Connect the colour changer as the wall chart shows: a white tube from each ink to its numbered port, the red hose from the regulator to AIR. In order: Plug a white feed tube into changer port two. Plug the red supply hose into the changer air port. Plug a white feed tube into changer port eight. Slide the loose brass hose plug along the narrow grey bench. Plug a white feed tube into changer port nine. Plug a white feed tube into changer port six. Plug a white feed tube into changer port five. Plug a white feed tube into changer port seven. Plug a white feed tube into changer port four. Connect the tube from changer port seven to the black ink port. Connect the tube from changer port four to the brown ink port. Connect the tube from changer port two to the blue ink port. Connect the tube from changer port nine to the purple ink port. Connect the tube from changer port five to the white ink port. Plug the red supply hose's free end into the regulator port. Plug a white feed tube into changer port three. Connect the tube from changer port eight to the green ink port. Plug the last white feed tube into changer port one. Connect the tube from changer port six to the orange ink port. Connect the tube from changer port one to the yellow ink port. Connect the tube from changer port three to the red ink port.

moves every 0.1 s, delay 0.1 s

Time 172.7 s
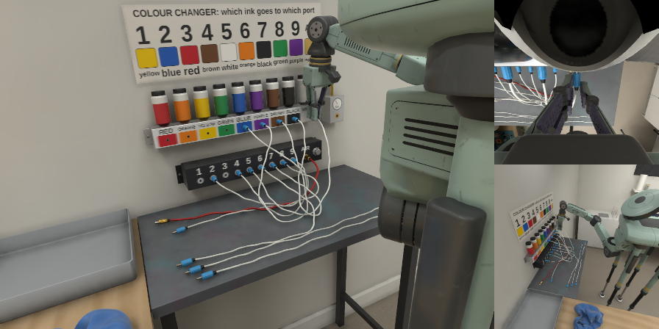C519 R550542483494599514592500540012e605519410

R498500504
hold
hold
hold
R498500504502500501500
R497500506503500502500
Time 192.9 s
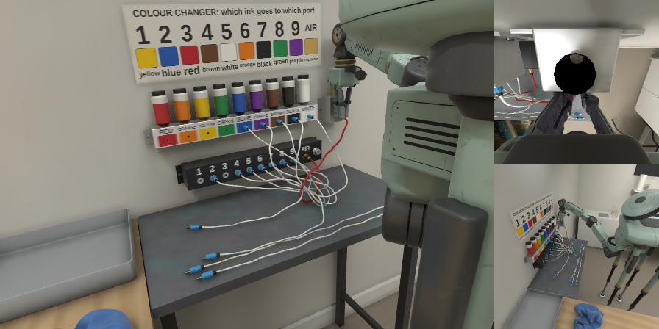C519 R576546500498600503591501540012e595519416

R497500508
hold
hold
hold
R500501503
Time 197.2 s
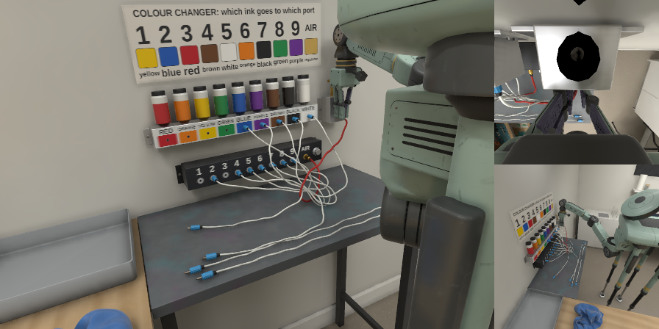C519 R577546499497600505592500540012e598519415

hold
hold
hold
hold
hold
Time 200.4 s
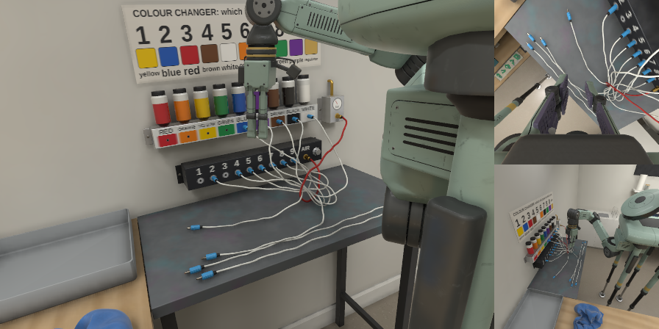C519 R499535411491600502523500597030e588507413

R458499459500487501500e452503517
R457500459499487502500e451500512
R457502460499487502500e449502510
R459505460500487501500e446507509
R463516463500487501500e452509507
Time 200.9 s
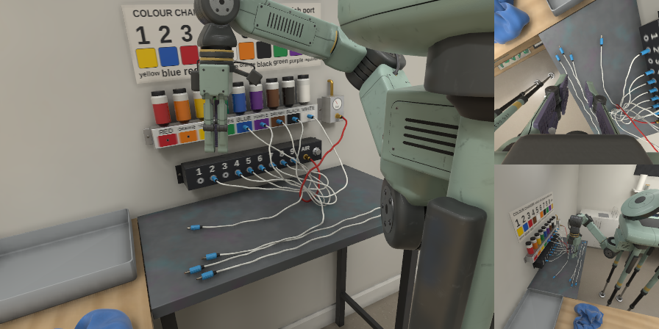C519 R477536389490599500499500600030e562508419

R468529469499487501500e464511505
R479543480499487501500
R489552490500488502500
R496558497499487502500e499533515
R499559499499487501500e502533514
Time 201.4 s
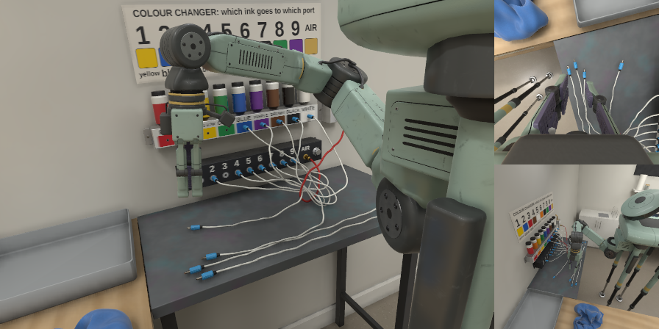C519 R467555380489599498479500598030e550515423

R500558500500487501500e503533512
R501556500500488501500e503533510
R501548500500490501500e503529508
R500536500500493501500e501521505
R500526500500496500500e501515504
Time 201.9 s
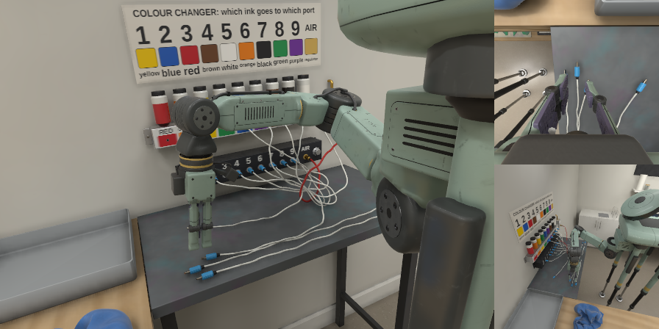C519 R467584380488599495459500591030e551534429

R500516501500498500500e501508502
R500507500
hold
hold
hold
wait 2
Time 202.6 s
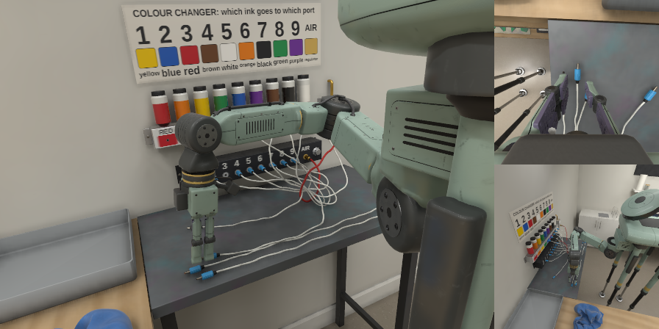C519 R467589380488599495457500590030e551536429

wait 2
R500506501500501500488
R500512501500502500500
R500517501500503500500
R500519500
R500517500
R500512500500501500482
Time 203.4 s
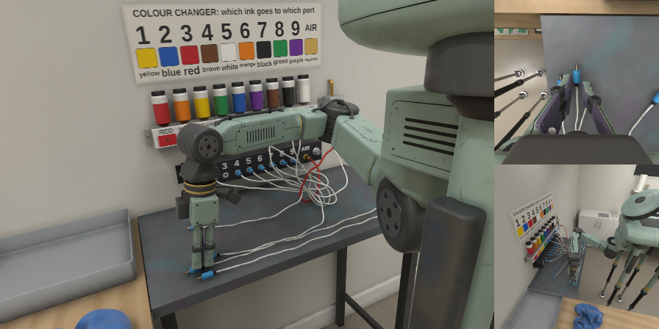C519 R467595380488599495460500592018e551539430

hold
R500501499
hold
hold
R502495501
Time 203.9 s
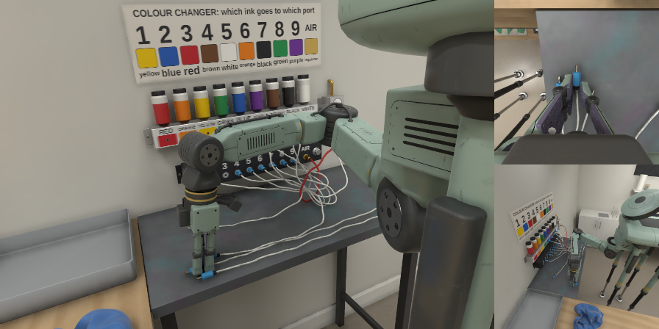C519 R467598380488599495461500592012e551540430

R505488502e508492500
R511475505500504500500e515485499
R515464507499510500500e519480497
R518457508499515500500e523477496
R519454508500518500500e523474494
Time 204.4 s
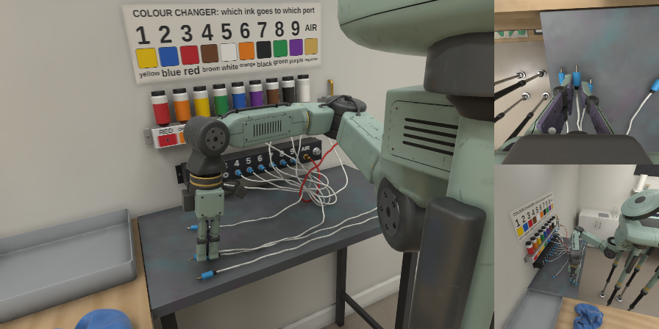C519 R471586382487599496469500595012e559533429

R520452509500519500500e524473492
R520451509500520500500e524473490
R520452509500520499500e522473489
R520451510500520499500e522472487
R519452510500520500500e522474486
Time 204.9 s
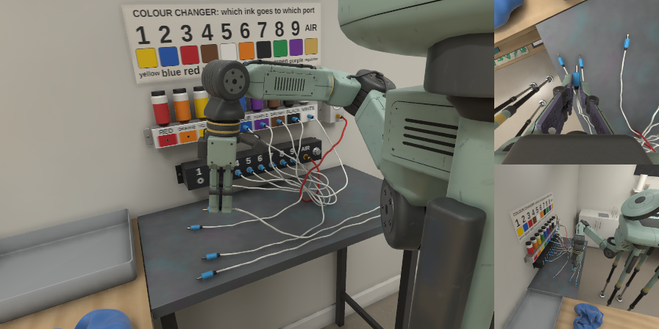C519 R481564386486599500500500600012e569522425

R519453513500520500500e522475485
R515461523500520500500
R508473534500520500500
R498493543500520500500
R491512546500520500500e502500499
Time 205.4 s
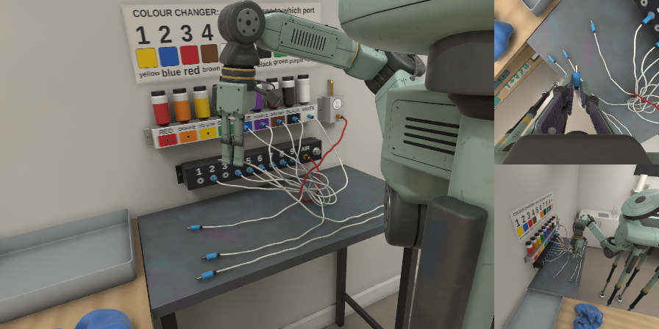C519 R489542398486599505539500592012e580511418

R488523547500520500500e499504502
R489526545501520500500e494517510
R491529543502520501500e493522512
R493532543501520501500e497518509
R497534542501520501500e501513505
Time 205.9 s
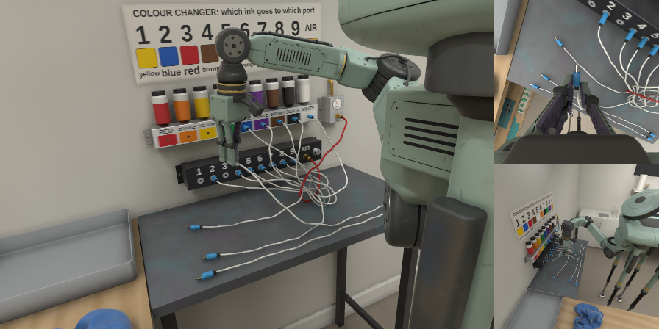C519 R484554422490599510569500573012e578518422

R500535540501519500500e502513505
R500536537501519500500e500512505
R497534534501517500500e496511505
R494528529501514501500
R492521522501510501500
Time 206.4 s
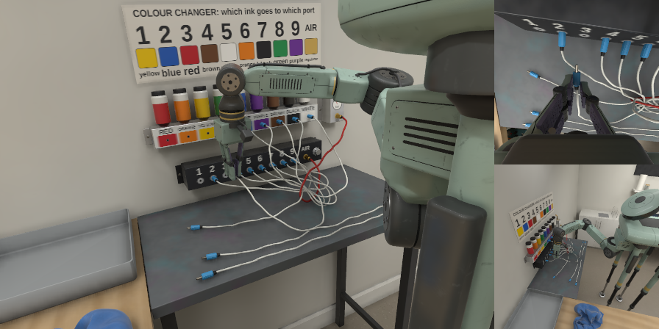C519 R484570440493599512588500548012e577523424

R492512516
R494506512
R497502506501500500500
hold
hold
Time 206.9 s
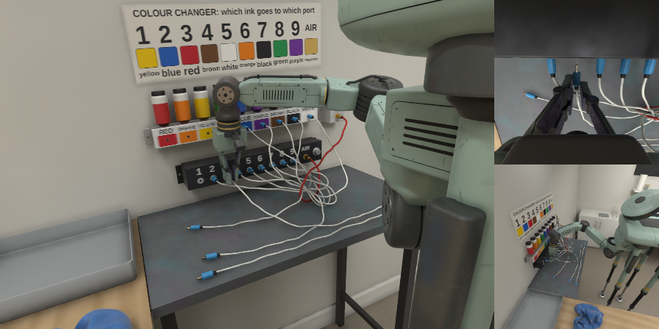C519 R481576448494599514592500540012e574526426

hold
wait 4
R499500502
R497500504
R497500506
R497500506
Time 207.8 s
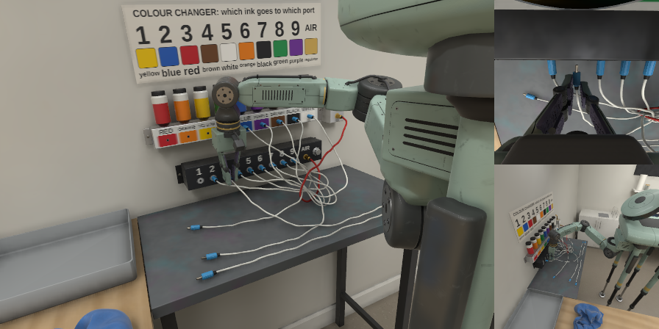C519 R480576448494599514592500540012e573526426

R498500506
R497500505
hold
R499500503
hold
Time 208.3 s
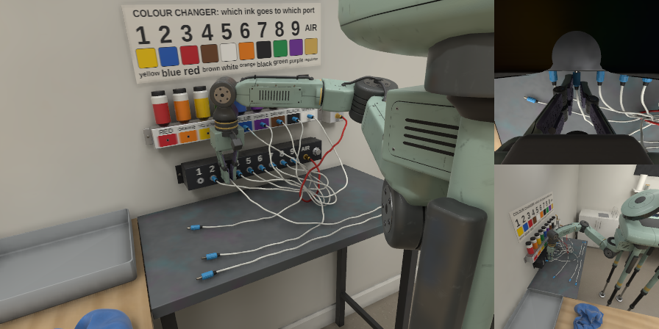C519 R479576451494599514592500540012e571527426

hold
R499500504
R497500506501500501500
R496500508e497497500
R496500509
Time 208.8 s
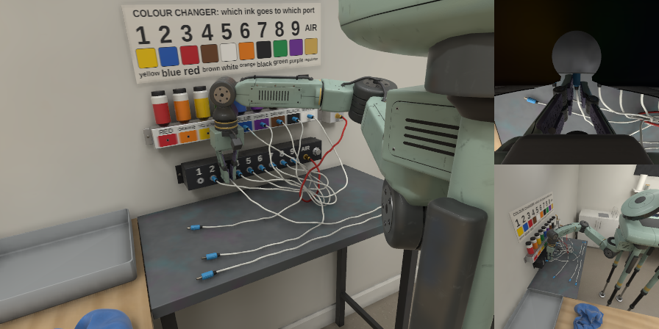C519 R479576451494599514591500540012e571527426

hold
hold
R498500505
hold
hold
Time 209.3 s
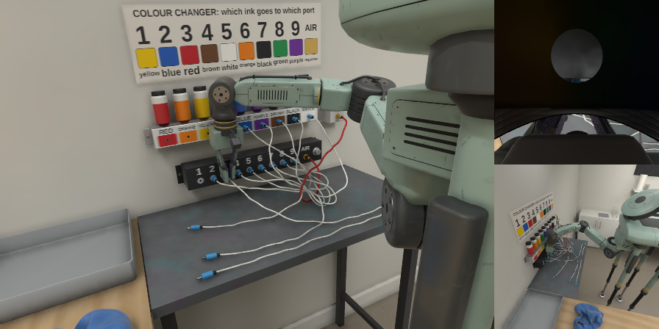C519 R478576452494599513591500540012e570526426

R500500501
R501500498
hold
R501499498
hold
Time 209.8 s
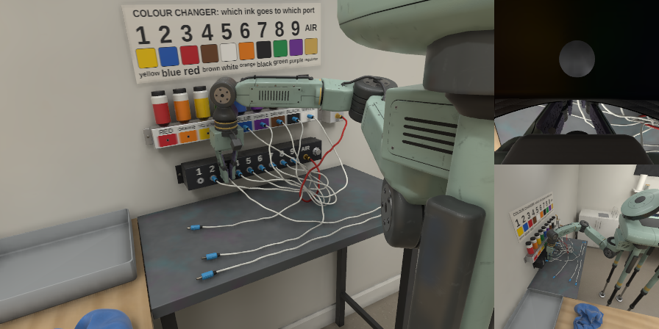C519 R478576452493599515591501540012e571526426

hold
R501499498500501499513
hold
R501500499500500500500
hold
R500500500
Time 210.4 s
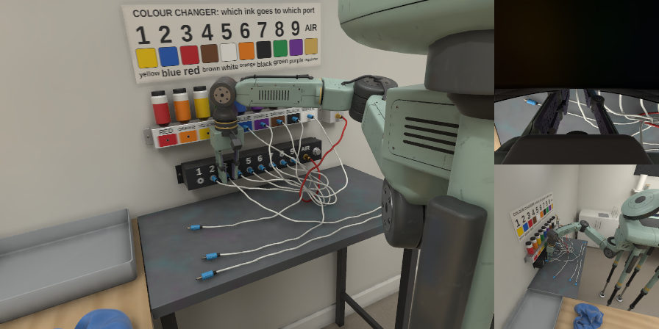C519 R479576452493599515592500540025e571526426

hold
hold
hold
R501496497500500500505
R503490493
R506481485500496500500
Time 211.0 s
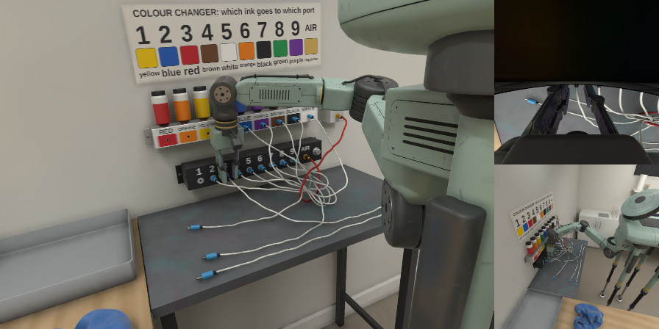C519 R479574451493599515592500540030e572525426

R507474478500491500500
R501469473500486500500e504485494
R492466471499483499500e494484495
R483465472499482499500e482486497
R476464474499481499500e475487498
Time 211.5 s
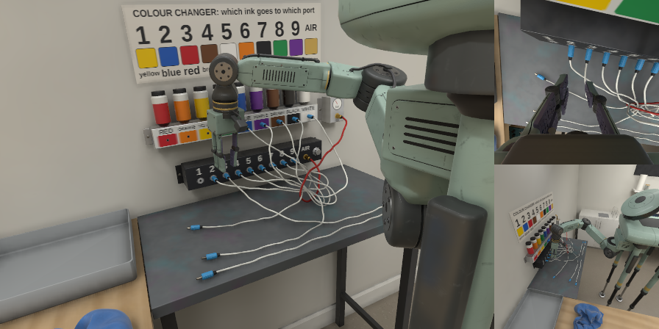C519 R477558437490599513579500561030e571518423

R474466476499482499500e472487497
R474466477499482499500e471487496
R473470476500482500500e470489496
R472477475500481500500e470492496
R479505481500481500500e481506502
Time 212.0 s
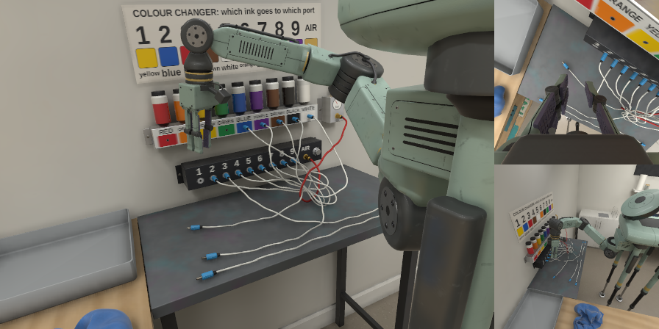C519 R465543426488599509558500582030e559513422

R486531487499481500500e491521509
R494548495499482500500e501528512
R498551499500482500500
R500551500500481500500
R501549500500481499500e505530510
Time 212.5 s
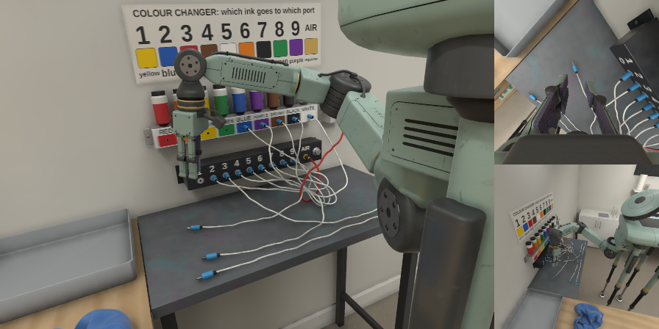C519 R460564421487599503524500597030e555526427

R500548500500482499500e504528508
R500545499500483500500e504526506
R500540499500486500500
R501530500500491500500
R501520500500495500500
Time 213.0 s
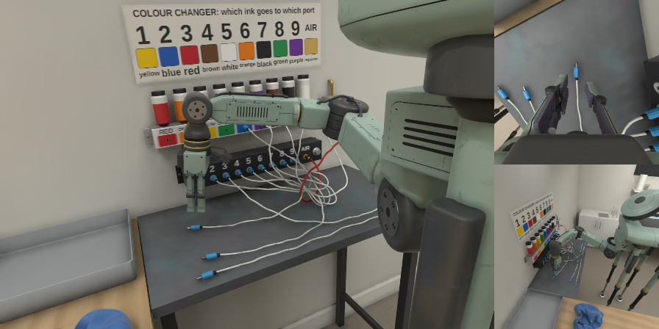C519 R460585421487599500497500600030e556539430

R500513500
R500506500
R500502500
hold
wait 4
R500505500500500500488
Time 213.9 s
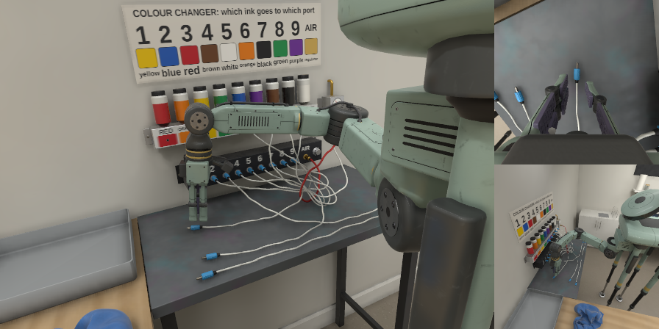C519 R460589421487599499495500600030e557541430

R499512500
R499518499e501507501
R500520499e501508501
R500517500e502508501
R500512500e501504500
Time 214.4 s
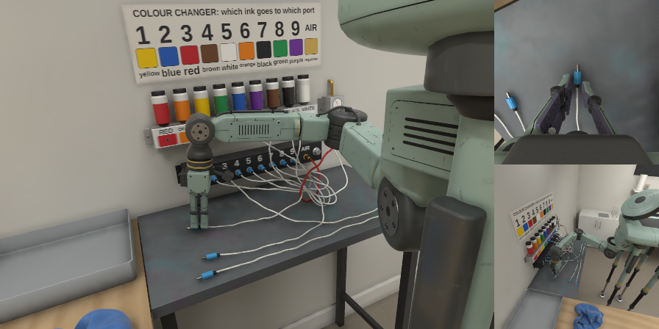C519 R459597421487599499495500600018e557545431

Re500501500
hold
hold
R500501500500499500482
hold
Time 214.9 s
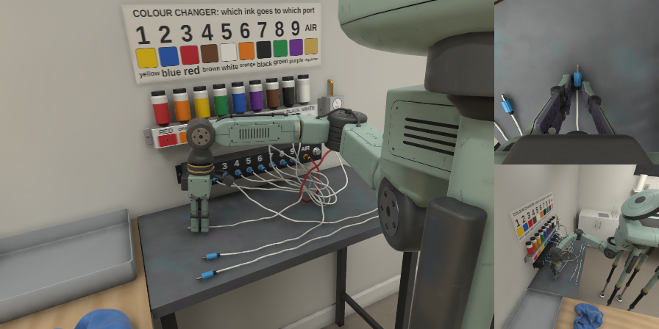C519 R459598421487599499495500600017e557545431

R500501501500500500500
R500501501
hold
hold
hold
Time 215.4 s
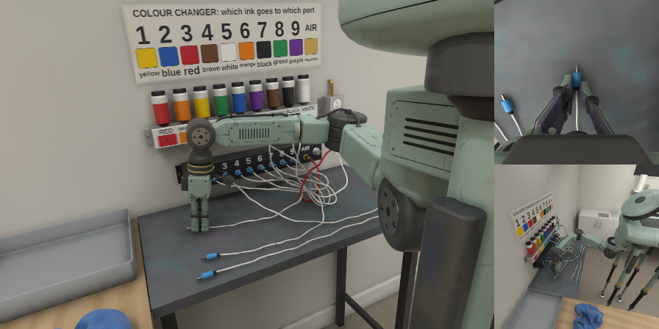C519 R460598421487599499495500600012e557545431

hold
R500495500
R500488500500501500500
R500475500500504500500
R500465500500508500500e497479497
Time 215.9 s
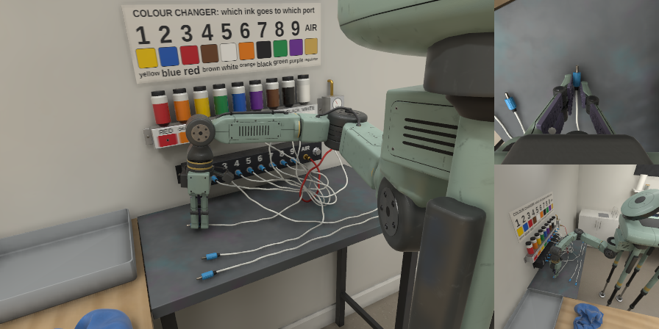C519 R460595421487599499496500600012e557544431

R500457501500513500500e498473496
R500454500500517500500e497472495
R500453500500519501500e497472494
R500453500500519500500e496472493
R501453501500519500500e496471492
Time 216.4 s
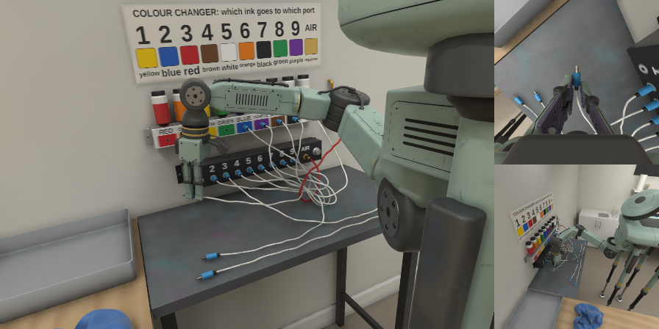C519 R460572421486599503523500597012e556531429

R503454503500519500500e498471491
R508456507500519500500e503473490
R514459511500519500500e508476490
R521463516500519501500e515479491
R527468520501519500500
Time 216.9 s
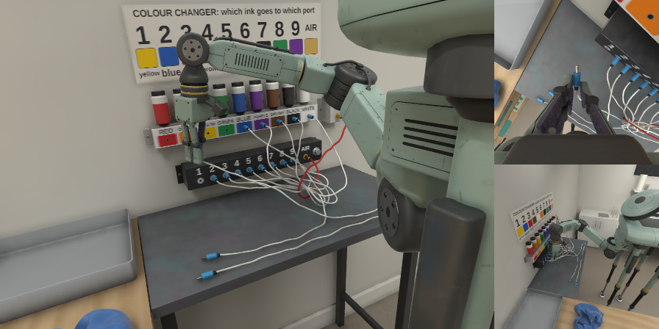C519 R465547425488599508557500582012e558515423

R531474523501519500500
R532479524500519500500
R534484526500519500500e526491493
R534489528500519500500e525492493
R527499530500518500500e518496496
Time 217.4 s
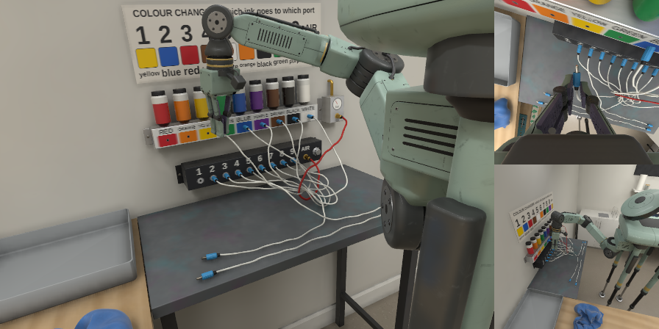C519 R481537437490599512580501560012e569511420

R516508530501516499500
R504514527501513499500
R497514521501509500500
R494509514
R495504511
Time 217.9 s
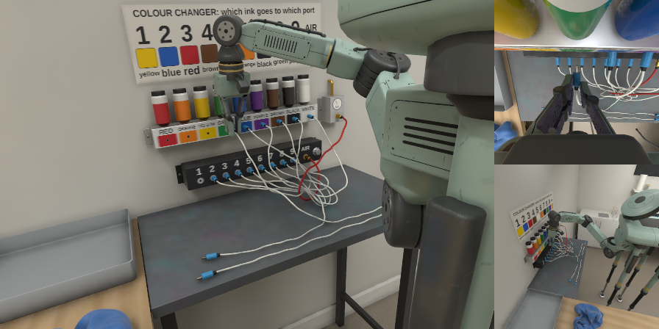C519 R485542451494599514592500540012e572512420

R497501506500500500500
hold
hold
hold
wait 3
R498500502
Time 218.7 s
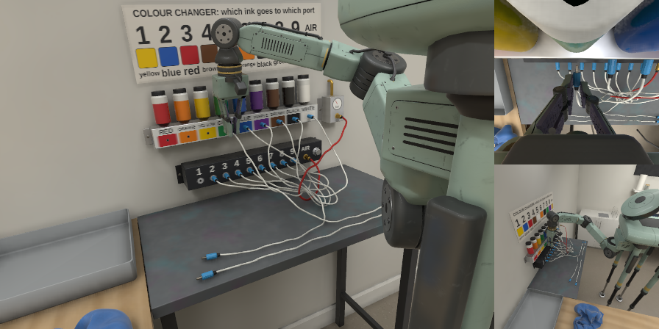C519 R485542452494599514592500540012e571512421

R497501504
R496501506
R497500507
R498499506
R498500505
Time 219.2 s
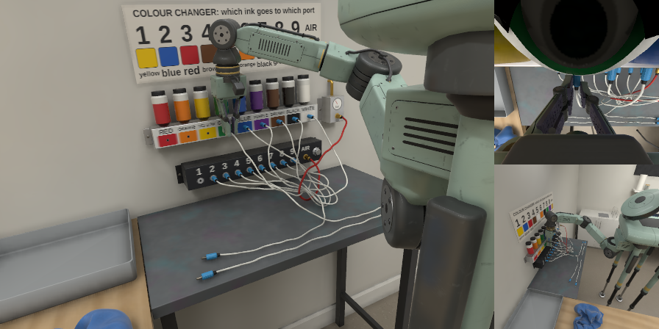C519 R483542455494599514592500540012e568513421

R498500504
hold
hold
hold
R498500504502500501500
R497500506503500502500
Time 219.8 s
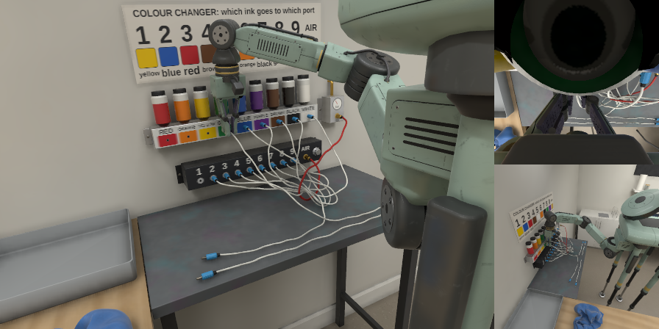C519 R483542456494599514592500540012e567513421

R496500508
R496500509
Re498496498
hold
hold
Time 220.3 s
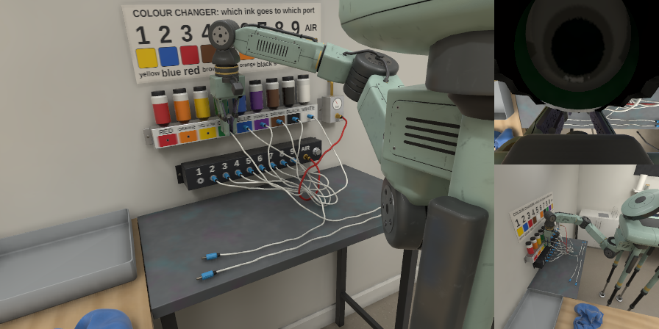C519 R482542457493599515591500540012e567512421

hold
R499500501
R501500498
hold
R501500498501500500500
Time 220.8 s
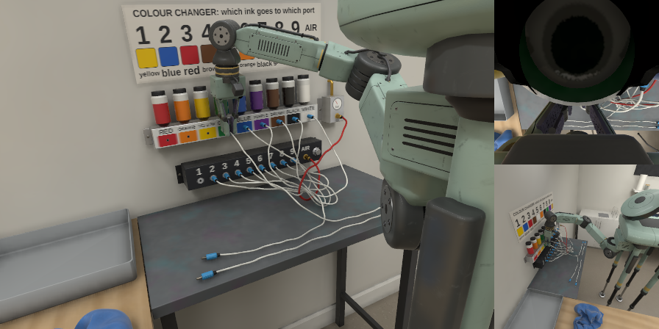C519 R482542457492598516591501540012e568512421

hold
hold
R501499498499500500513
hold
hold
